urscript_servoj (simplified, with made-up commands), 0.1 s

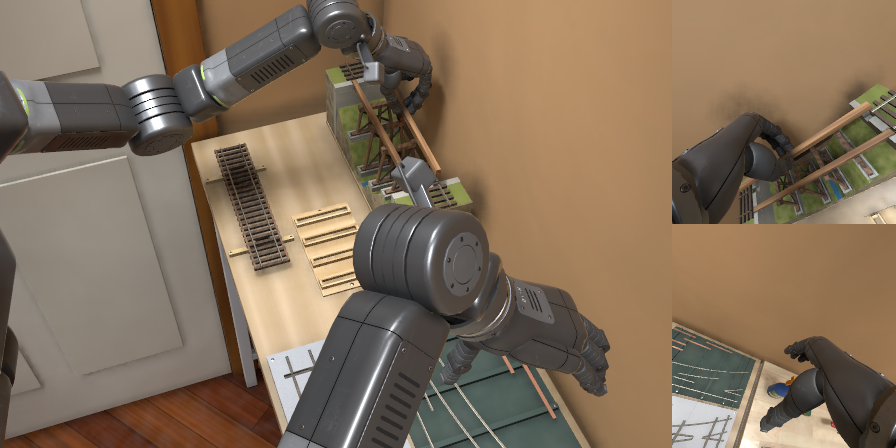R joints 97 34 -73 88 -114 89 -130, 571 -157 361, 0 0 -100, 100 0 0, 96, tips 15 -12 123, 21 106 124, 4 106 125, -13 107 122, -28 104 102. L joints 46 32 -9 78 24 -83 8, 604 419 170, 2 8 -100, -98 -17 -3, 4, tips 15 -37 124, 23 -56 125, 6 -56 125, -9 -40 59, -20 -39 54. Torso joints 384. Base. Camera 365 -481 964, 9 64 -76, 99 -15 -1
right: servoj([1.6976, 0.6021, -1.2699, 1.5354, -1.9918, 1.5450, -2.2678])
right: rq_move(0)
right: set_thumb([0.015, -0.012, 0.123])
right: set_index([0.021, 0.106, 0.124])
right: set_middle([0.004, 0.106, 0.125])
right: set_ring([-0.013, 0.107, 0.122])
right: set_little([-0.028, 0.104, 0.102])
left: servoj([0.7989, 0.5646, -0.1632, 1.3651, 0.4105, -1.4460, 0.1389])
left: rq_move(245)
left: set_thumb([0.015, -0.037, 0.124])
left: set_index([0.023, -0.056, 0.125])
left: set_middle([0.006, -0.056, 0.125])
left: set_ring([-0.009, -0.040, 0.059])
left: set_little([-0.020, -0.039, 0.054])
set_torso([0.384])
set_base([0.000, 0.000, 0.0000])

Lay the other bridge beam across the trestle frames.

right: servoj([1.6977, 0.6026, -1.2697, 1.5364, -1.9914, 1.5453, -2.2674])
left: servoj([0.7879, 0.5604, -0.1655, 1.3559, 0.4051, -1.4186, 0.1358])
left: rq_move(255)
left: set_thumb([0.016, -0.047, 0.122])
left: set_index([0.023, -0.052, 0.124])
left: set_middle([0.006, -0.052, 0.123])
left: set_ring([-0.010, -0.040, 0.059])
set_base([0.000, 0.000, -0.0001])
